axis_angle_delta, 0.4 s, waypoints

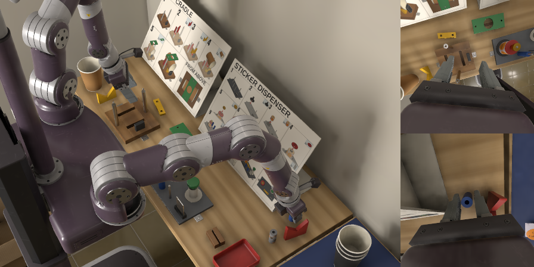R 557 -315 31, 28 1 -96, 3 -100 -1, 33. L 318 270 196, 32 -14 -94, -42 -91 -1, 60. Base. Camera -166 -949 1504, 34 55 -76, 85 -53 -1

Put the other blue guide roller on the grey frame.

right position: 0.3 0.1 -0.2; rotation: -0.20 -0.97 -0.15 0.3
left position: 0.0 0.1 0.0; rotation: -0.01 0.11 -0.99 0.6
base: 0.0 0.0 -0.1
